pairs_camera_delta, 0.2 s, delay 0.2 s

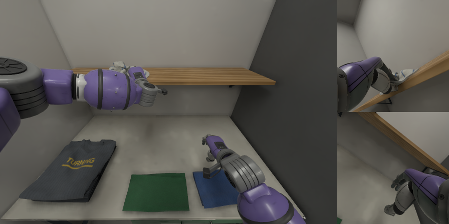R 172 174 506, 0 54 84, 0 -84 54, 53, tips 15 12 124, 21 81 125, 4 81 126, -13 82 122. L -157 -163 574, -36 2 93, 24 97 7, 0, tips 15 -36 125, 22 -52 126, 3 -48 125, -12 -47 122. Base. Head 0 34. Camera 1452, 0 -83 -56

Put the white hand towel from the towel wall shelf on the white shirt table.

R: position x=+0 y=+0 z=+0 grip=+1 thumb thumb_x=+0 thumb_y=+0 thumb_z=+0 index index_x=+0 index_y=+0 index_z=+0 middle middle_x=+0 middle_y=+0 middle_z=+0 ring ring_x=+0 ring_y=+0 ring_z=+0 | L: position x=+0 y=-4 z=-4 rotation rx=-0.6 ry=+0.2 rz=+0.2 thumb thumb_x=+4 thumb_y=-34 thumb_z=-16 index index_x=-3 index_y=+21 index_z=-9 middle middle_x=+1 middle_y=+9 middle_z=-5 ring ring_x=+0 ring_y=+0 ring_z=+0 | head pan=-0.1 tilt=+0.0
